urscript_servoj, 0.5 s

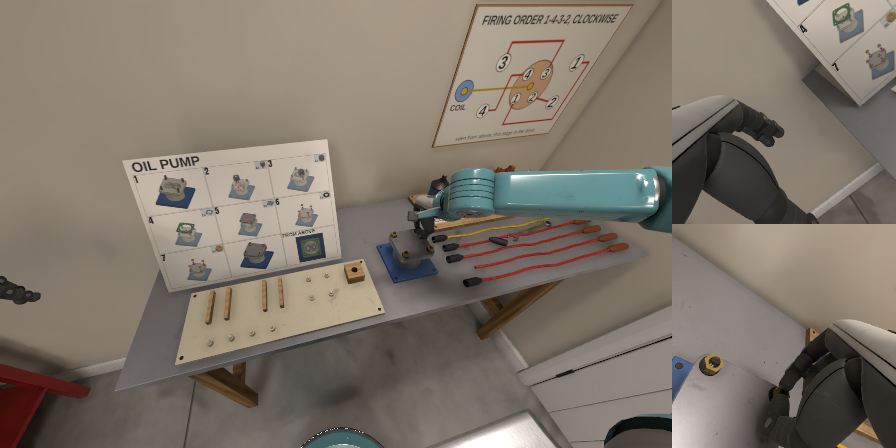R joints 108 67 -112 121 47 -67 83, 507 -324 61, -1 0 -100, 96 -28 -1, 1, tips 18 35 106, 18 57 108, 7 44 63. L joints 49 111 -44 134 77 -46 40, 398 410 151, 0 0 -100, -100 0 0, 96, tips 15 12 123, 21 -106 124, 4 -106 125. Torso joints 252. Base. Head -14 44. Camera 170 -20 480, 69 -18 -70, -25 -97 0
servoj([1.8781, 1.1780, -1.9556, 2.1178, 0.8188, -1.1729, 1.4441]) # right
rq_move(252) # right
set_thumb([0.018, 0.035, 0.106]) # right
set_index([0.018, 0.057, 0.108]) # right
set_middle([0.007, 0.044, 0.063]) # right
servoj([0.8505, 1.9460, -0.7600, 2.3332, 1.3397, -0.7951, 0.7022]) # left
rq_move(0) # left
set_thumb([0.015, 0.012, 0.123]) # left
set_index([0.021, -0.106, 0.124]) # left
set_middle([0.004, -0.106, 0.125]) # left
set_torso([0.252])
set_base([0.000, 0.000, 0.0000])
set_head([-0.2486, 0.7754])

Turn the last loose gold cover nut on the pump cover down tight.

servoj([1.7878, 0.8140, -1.8336, 1.8387, 1.1308, -1.8326, 2.4351]) # right
rq_move(255) # right
set_thumb([0.019, 0.045, 0.101]) # right
set_index([0.020, 0.046, 0.103]) # right
servoj([0.8504, 1.9460, -0.7599, 2.3342, 1.3393, -0.7951, 0.7032]) # left
set_base([0.000, 0.000, -0.0001])
